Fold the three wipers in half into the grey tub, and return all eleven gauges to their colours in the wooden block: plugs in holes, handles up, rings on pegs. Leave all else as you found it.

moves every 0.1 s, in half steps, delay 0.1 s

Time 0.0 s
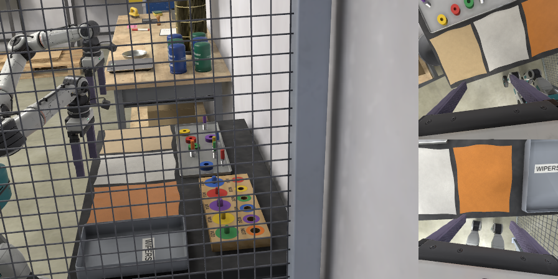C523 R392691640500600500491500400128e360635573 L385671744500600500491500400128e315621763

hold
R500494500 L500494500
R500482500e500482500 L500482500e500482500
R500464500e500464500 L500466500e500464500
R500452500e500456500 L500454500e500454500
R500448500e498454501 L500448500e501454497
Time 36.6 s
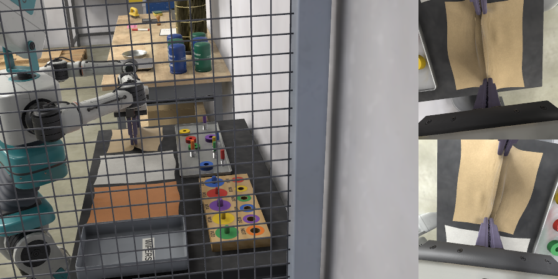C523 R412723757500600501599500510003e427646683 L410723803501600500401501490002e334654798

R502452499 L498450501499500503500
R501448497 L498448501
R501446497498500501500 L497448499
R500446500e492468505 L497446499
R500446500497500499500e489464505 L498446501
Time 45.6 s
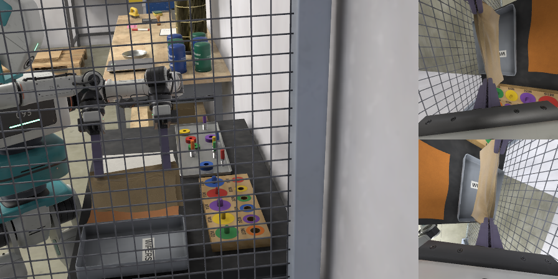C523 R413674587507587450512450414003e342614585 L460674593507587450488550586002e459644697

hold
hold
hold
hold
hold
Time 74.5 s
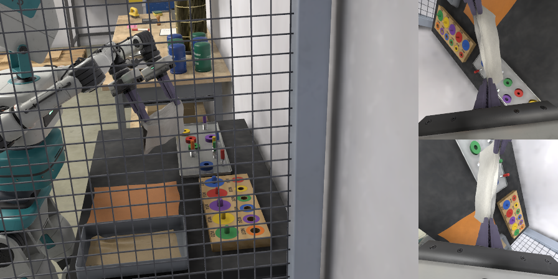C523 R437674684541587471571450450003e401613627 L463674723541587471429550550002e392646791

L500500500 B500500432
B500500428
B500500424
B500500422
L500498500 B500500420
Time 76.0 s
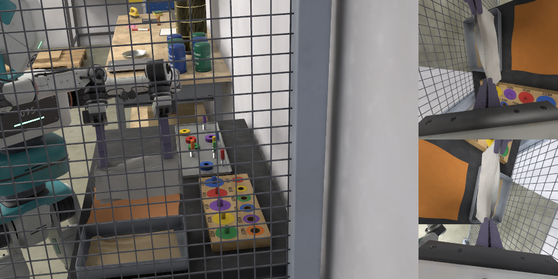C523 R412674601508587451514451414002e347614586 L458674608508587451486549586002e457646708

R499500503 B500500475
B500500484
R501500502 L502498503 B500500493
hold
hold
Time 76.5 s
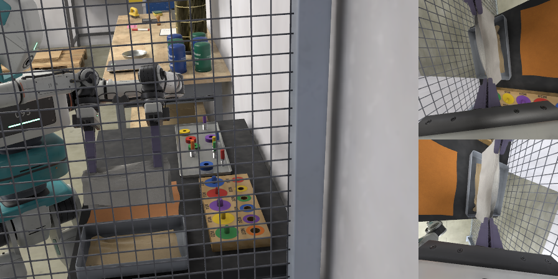C523 R407674595504587451508451413002e342614586 L453674599504587451492550587002e459646701

hold
hold
R500500500 L500500500
hold
hold
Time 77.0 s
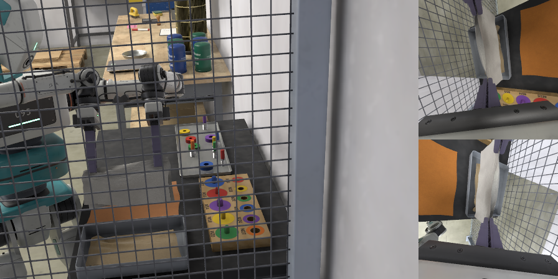C523 R407674595504587451508451413002e342614586 L453674600504587451492550586002e459646701

hold
hold
hold
hold
hold
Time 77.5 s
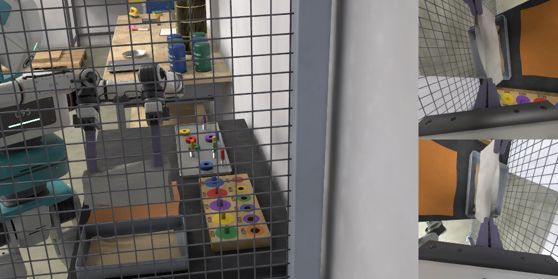C523 R407674595504587451508450413002e342614586 L453674600504587451492550586002e459646701

hold
hold
hold
hold
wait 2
R500502493 L501502494
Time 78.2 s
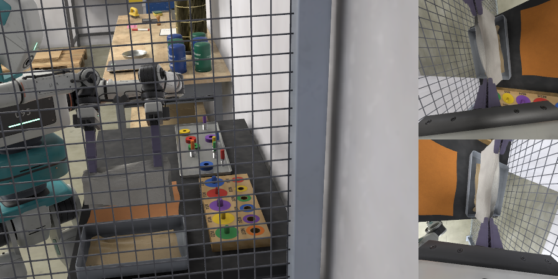C523 R407674595504587451508450414002e342614586 L453674600504587451492550586002e459646701

R502502484 L503502486
R502506474 L504506473
R505508463 L505508463
R505510453 L508510454
R505512446 L508512447
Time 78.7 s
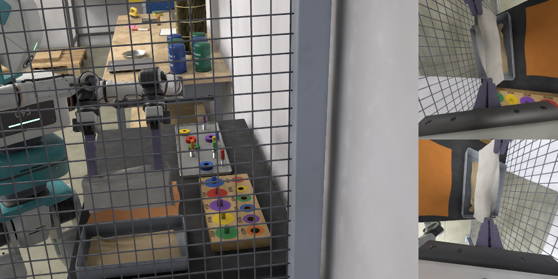C523 R408676587504587451508451413002e341615582 L454676592504587451492549587002e459646694

R506514441 L509514441
R507516438499498498500 L510516438
R508516435 L509518437
R509518437e488510482 L509518437
R507520438 L508520440
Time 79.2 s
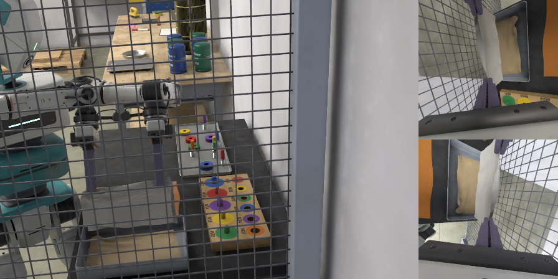C523 R410681570505587451509450414002e337619576 L456680575504587451492549587002e457647678

R506520441 L508520442
R506520443 L505520446497498499500
R505522449 L506520451
R505522453 L505522453
R504522459 L506522458
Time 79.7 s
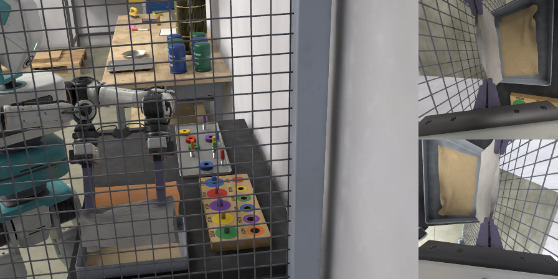C523 R412686557505587451509450414002e336623572 L458686561504587450491550586002e453649668

R503522465 L505522463e487496473
R504524469 L504524469e487500473
R503524476 L503522476
R501524483 L502524484
R501522490 L502524492
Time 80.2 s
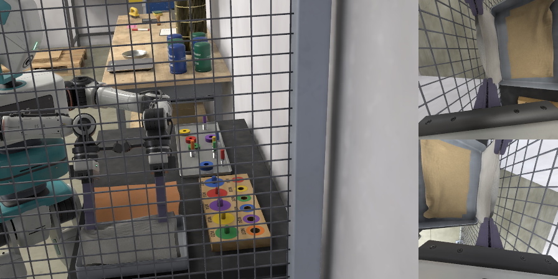C523 R413693548505587451509450414002e335627570 L459692553504587450491550586002e449650660

R501522497 L501524497
R499524506 L501522504
R498524511 L499522510
R498520516 L499522517
R497518521e505500504 L498520523
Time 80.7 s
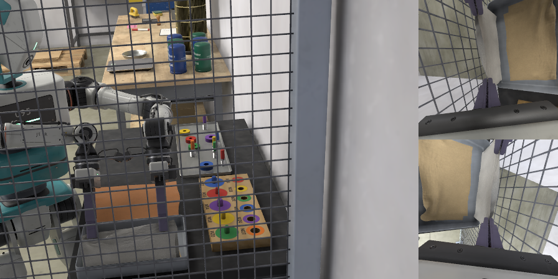C523 R412699549505587450509450414002e336631569 L458699554505586450491550586002e450654662

R496518527 L499518527
R497516528 L497516528
R496516531 L498514530
R496516534 L498516533
R496518534 L498518533
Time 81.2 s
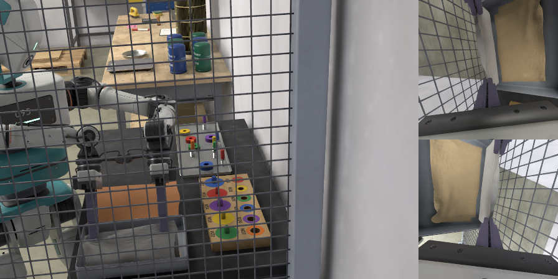C523 R412703557505587450509450414002e337632570 L458703561505586450491550586002e453657668

R496518531 L498518533
R495520529 L496520531
R496520531 L498520530
R497522528 L497522528
R496522527 L498524526
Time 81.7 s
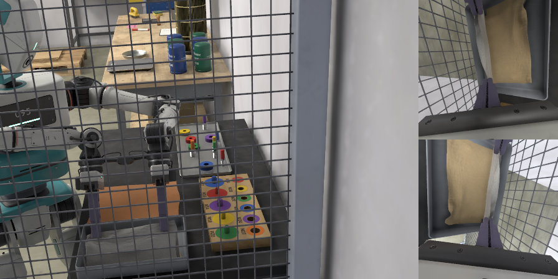C523 R411709566505587450509450414002e339634572 L457709571505586450491550586002e456660679

R497522524 L498522526
R497522524e509504511 L498522526e505500526
R497522524 L498522523
R498520523 L500520522
R497520521 L498520523
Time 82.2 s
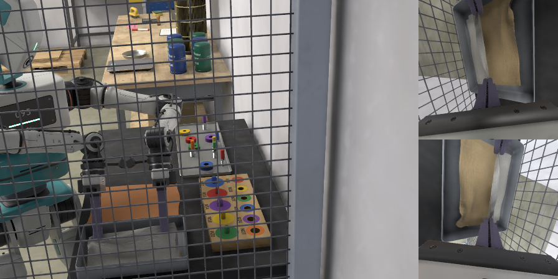C523 R410715573505587450508450414002e342636574 L456716577505586450491550586002e457662686

R497520521 L499518520
R497518521 L499518520
R497516521 L499518520
R498516518 L497516521
R498514518 L499514520
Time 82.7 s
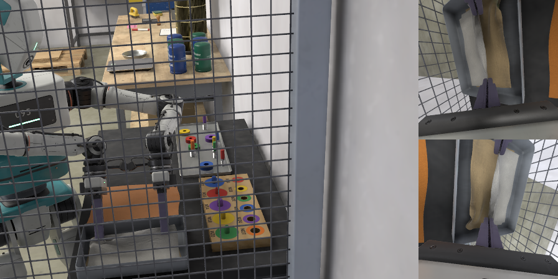C523 R410720578505587450509450414002e344639576 L456720583505586450491550586002e457663692

R498512518 L499512517
R497510514 L499510513
R498506508 L499506510
R499504506 L500504507
hold
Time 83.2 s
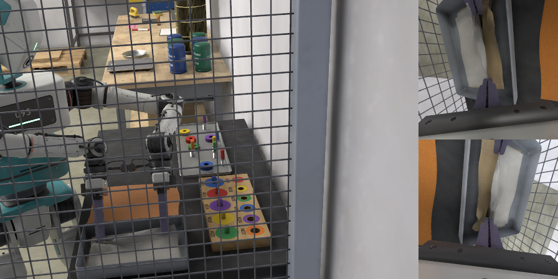C523 R409723581505587450509450414002e345641577 L455722586505586450491550586002e457664695

hold
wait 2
R500500500500500500510 L502500499502500499510
R500498500
L500500500
hold
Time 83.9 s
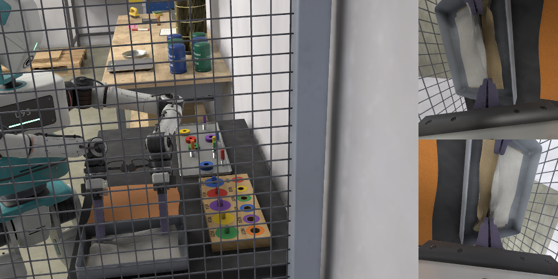C523 R409723582505587450509450414010e345641577 L455723586505587451492550586004e457664695

hold
hold
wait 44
R500500500500500500510 L500498500500500500510
hold
hold
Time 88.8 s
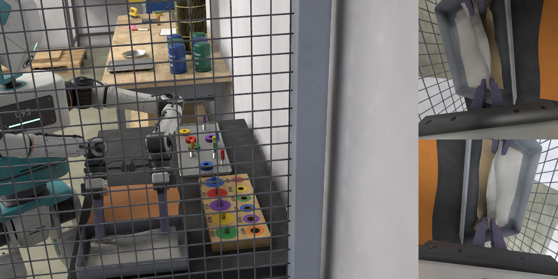C523 R409723582505587450509450414013e345641577 L455722586505587451492550586012e457664695

hold
hold
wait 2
R499498503 L501498502
R499496503 L499496503
R501492504 L499492506
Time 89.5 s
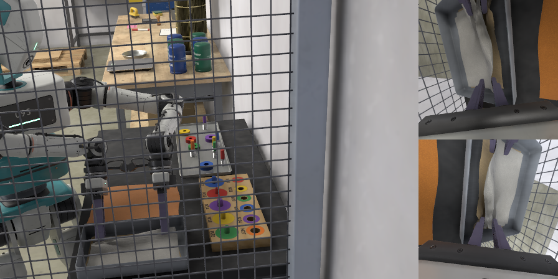C523 R409722582505587450509450414023e345641577 L455722586505587451492550586022e457664695

R500488507 L500490507
R499486510 L500486507
R498482511 L499480510
R499478513 L499476513
R498474516 L498474516
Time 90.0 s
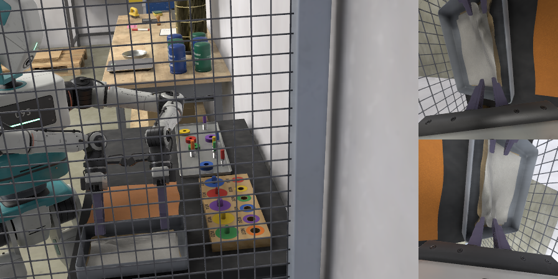C523 R409718585505587450509450414023e345638578 L455718589505587451492550586022e458662697

R498472516 L498472516
R497470517e504478509 L499470517
R498468518 L498468518
R497464517501498502500 L497466521500496500500
R496466512504494502500 L494466520503492501500
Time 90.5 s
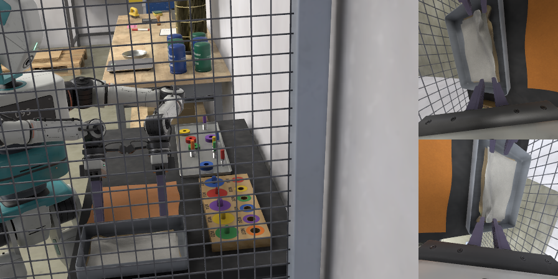C523 R408710589505587450509450414023e346634579 L455710594505587450491550586022e458659701

R495468503506486501500 L490468525507486500500
R492472498508480502500 L485470532510480501500
R488474496511476502500 L480474535513476501500
R487476494514474503500 L475478535514474503500
R486480493512472504504 L471482536513472506504
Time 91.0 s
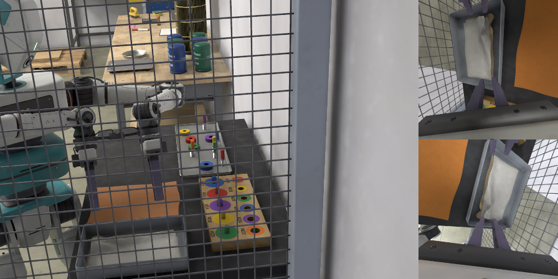C523 R406702590512590459525457413023e340629574 L451702602513590459476543587022e459655702

R484484494511474505500 L468484535513472506500
R482486498512474507511 L465486535512474504512e501482480
R482488498512474507500 L462488532511474505500
R481492496512474507509 L460490534512474507514
R482494495512474507500 L457494533513474508500
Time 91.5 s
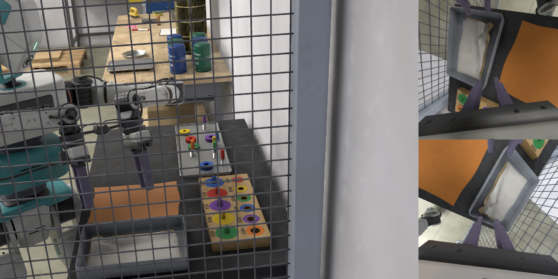C523 R401697588516595474551470419041e328629564 L440697613517595474449531580041e459651697

R483496497510474508508 L458496530511474510508
R483498497510474508500e476502485 L457498529510474508500
R485500495510474508508 L457500529510474508508
R487500494508474509500 L455500527511474510500e499488477
R491502497508474509508 L458502523509474511508e498484479
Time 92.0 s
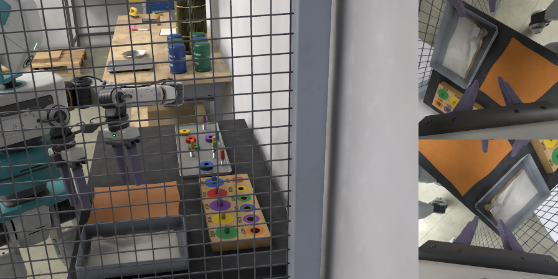C523 R397697587514598486570480431057e322630560 L429697620515598486430520569057e459650691

R491504497508474509500e494508494 L459504522509474511500e498486482
R495506496507474510507e498510497 L461506521508474509507e500488486
R499508496507476510500 L464508519507474510500
R501508497505478508504 L468508514505478511504
R504506495503478508500 L474508512505480511500
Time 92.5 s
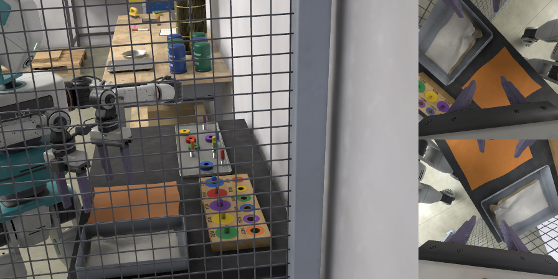C523 R395698586507600496586492449076e321633559 L419698626508600496414509550076e458647687

R505506497503482508500 L479506509505482508500
R505506497504486507500 L484506505504484507500
R507506496503488505500 L486506504503488505500
R505504497501490504500 L491504504501490504500
R504502499499492503500 L495502503501494504500
